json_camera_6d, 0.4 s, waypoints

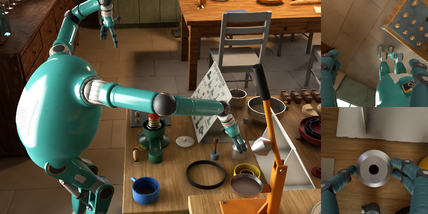R 371 179 1769, 43 74 52, 18 49 -85, 65, tips 0 -43 146, 12 38 147, -12 41 147. L -286 -370 2112, 2 86 51, 58 41 -71, 126, tips 0 75 145, 12 -74 147, -12 -74 147. Base. Camera 1871, -2 -86 -51
{"right": {"position": [0.371, 0.179, 1.769], "rotation": [0.882, -0.464, -0.079, 0.182, 0.491, -0.852], "gripper": 0.065, "thumb": [0.000, -0.043, 0.146], "index": [0.012, 0.038, 0.147], "middle": [-0.012, 0.041, 0.147]}, "left": {"position": [-0.286, -0.370, 2.112], "rotation": [0.817, -0.309, 0.488, 0.577, 0.408, -0.708], "gripper": 0.126, "thumb": [0.000, 0.075, 0.145], "index": [0.012, -0.074, 0.147], "middle": [-0.012, -0.074, 0.147]}, "base": [0.000, 0.000, 0.000]}

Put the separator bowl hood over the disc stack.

{"right": {"position": [0.371, 0.195, 1.779], "rotation": [0.880, -0.469, -0.078, 0.185, 0.489, -0.852], "gripper": 0.049, "thumb": [0.000, -0.031, 0.144], "index": [0.012, 0.024, 0.145], "middle": [-0.012, 0.028, 0.145]}, "left": {"position": [-0.286, -0.370, 2.112], "rotation": [0.817, -0.308, 0.488, 0.577, 0.408, -0.707], "gripper": 0.126, "thumb": [0.000, 0.075, 0.145], "index": [0.012, -0.074, 0.147], "middle": [-0.012, -0.074, 0.147]}, "base": [0.000, 0.000, 0.000]}
